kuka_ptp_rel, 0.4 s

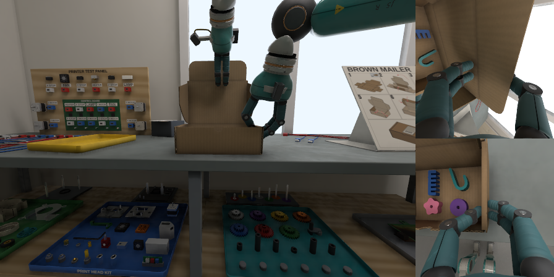R joints 120 66 -76 109 -104 75 -18, 602 -115 859, 45 10 -89, 5 -99 -9, 5, tips 0 -10 145, 12 12 146, -12 12 146. L joints 142 39 -84 74 -111 73 68, 718 -24 1025, 74 -5 -67, 67 -3 74, 40, tips 0 29 145, 12 -28 147, -12 -28 147. Torso joints 315. Base. Head 2 8. Camera 180 3 896, 99 3 -14, 3 -100 0

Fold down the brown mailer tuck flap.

R: PTP_REL {A1 -0.34, A2 -0.14, A3 -0.13, A4 -0.06, A5 -0.36, A6 -0.26, A7 0.09}
R: GRIP(0.0)
R: SET_thumb({thumb_x 0.0, thumb_y 4.3, thumb_z -2.6})
R: SET_index({index_x 0.0, index_y -3.2, index_z -1.4})
R: SET_middle({middle_x 0.0, middle_y -4.2, middle_z -1.6})
L: PTP_REL {A1 -0.82, A2 3.73, A3 -3.55, A4 13.73, A5 -16.40, A6 -1.84, A7 15.09}
L: GRIP(40.0)
